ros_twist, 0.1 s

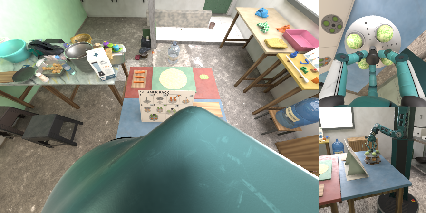R 59 -309 150, 0 1 -100, -65 76 0, 30, tips 0 -23 152, 20 11 152, -21 12 152. Base. Head -52 62. Camera 69 -51 914, 29 -37 -88, -79 -62 0

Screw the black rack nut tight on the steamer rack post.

twist: {linear: {x: 0.000, y: 0.000, z: 0.000}, angular: {x: 0.01, y: -0.02, z: -1.71}}
gripper: {position: 0.015}
thumb: {thumb_x: 0.000, thumb_y: 0.012, thumb_z: -0.005}
index: {index_x: -0.011, index_y: -0.011, index_z: -0.010}
middle: {middle_x: 0.000, middle_y: 0.000, middle_z: 0.000}
cmd_vel: {linear: {x: 0.000, y: 0.000}, angular: {z: 0.00}}
head: {pan: 0.00, tilt: 0.00}
